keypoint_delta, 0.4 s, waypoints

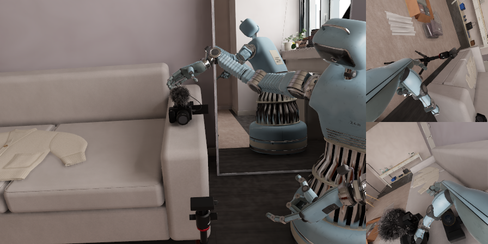R -38 528 1595, -15 43 -89, -95 20 25, 108, tips 16 14 121, 25 164 122, 7 164 122, -11 165 117, -28 163 96. L 277 648 801, -40 2 92, 65 -70 29, 76, tips 17 -24 126, 26 -170 121, 6 -63 69, -9 -58 62, -21 -58 57. Camera 1296, -3 43 90, 100 6 0

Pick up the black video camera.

R502528501500500500500498500t500499500i500500500m500500500r500499500l500500500 L501525500497503499503496501t500501500i500500500m500501501r500500500l501500500
